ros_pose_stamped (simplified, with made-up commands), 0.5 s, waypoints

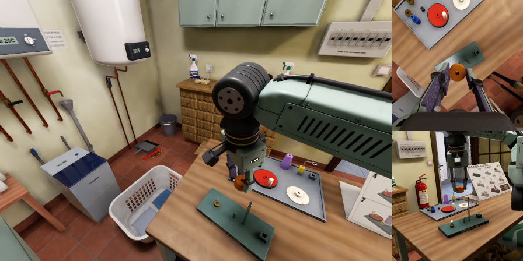R 504 58 1044, 16 -14 -98, -66 -75 0, 35. Base. Camera 233 43 1364, 72 40 -57, 49 -87 0
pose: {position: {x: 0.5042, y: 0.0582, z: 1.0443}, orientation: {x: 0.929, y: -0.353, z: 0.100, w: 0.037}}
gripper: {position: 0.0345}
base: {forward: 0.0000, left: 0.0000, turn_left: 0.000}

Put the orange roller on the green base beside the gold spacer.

pose: {position: {x: 0.4973, y: 0.0537, z: 0.9434}, orientation: {x: 0.926, y: -0.364, z: 0.094, w: 0.038}}
gripper: {position: 0.0291}
base: {forward: -0.0007, left: -0.0003, turn_left: 0.000}
